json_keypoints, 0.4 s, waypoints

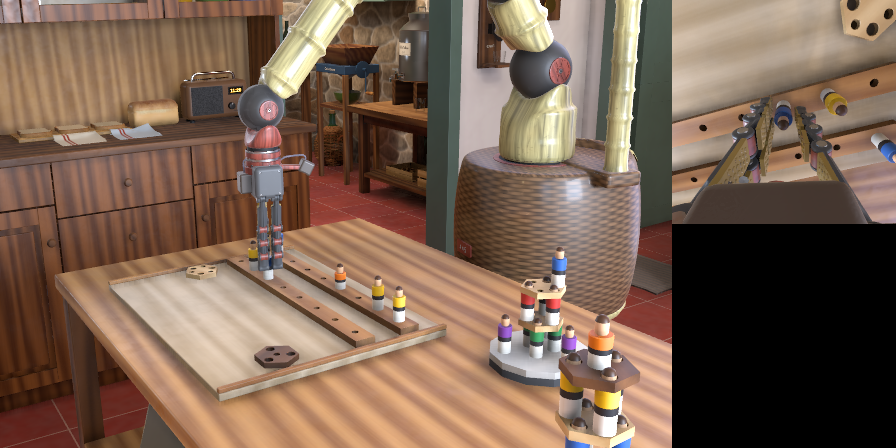R 659 90 67, 0 0 -100, 0 -100 0, 26. Base. Camera 981 1478 537, -30 -91 -28, -95 32 -2
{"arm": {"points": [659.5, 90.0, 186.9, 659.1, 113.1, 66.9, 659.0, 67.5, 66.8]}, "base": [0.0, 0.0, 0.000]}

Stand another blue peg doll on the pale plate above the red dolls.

{"arm": {"points": [659.7, 89.9, 186.9, 659.5, 100.4, 67.0, 659.4, 80.1, 66.9]}, "base": [0.2, 0.1, 0.000]}
